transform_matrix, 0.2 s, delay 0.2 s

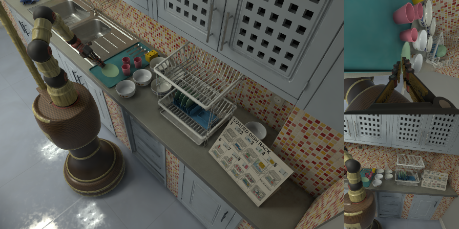R 404 140 121, 31 -69 -66, 28 -59 76, 3. Base. Camera -260 -1282 1424, 43 44 -79, 71 -70 0
matrix: 0.909 0.281 0.308 0.404 0.417 -0.592 -0.689 0.140 -0.011 0.755 -0.655 0.121; gripper: 0.003
base: 0.000 0.000 0.000

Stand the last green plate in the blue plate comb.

matrix: 0.902 0.264 0.343 0.398 0.431 -0.622 -0.654 0.106 0.040 0.737 -0.674 0.134; gripper: 0.000
